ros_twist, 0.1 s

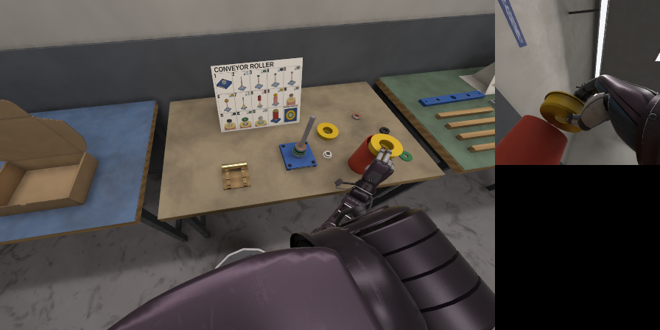R 282 -595 183, 53 -85 0, 1 1 100, 22, tips 13 22 104, 20 56 105, 5 56 105, -8 33 49, -18 34 44. Base. Camera 114 -28 694, 49 -18 -85, -36 -93 0

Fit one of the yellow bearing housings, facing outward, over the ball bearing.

twist: {linear: {x: 0.002, y: 0.070, z: 0.089}, angular: {x: -0.43, y: 0.26, z: 0.00}}
gripper: {position: 0.007}
thumb: {thumb_x: 0.000, thumb_y: 0.000, thumb_z: 0.000}
index: {index_x: 0.000, index_y: 0.000, index_z: 0.000}
middle: {middle_x: 0.000, middle_y: 0.000, middle_z: 0.000}
ring: {ring_x: 0.000, ring_y: 0.000, ring_z: 0.000}
little: {little_x: 0.000, little_y: 0.000, little_z: 0.000}
cmd_vel: {linear: {x: 0.000, y: 0.000}, angular: {z: 0.00}}
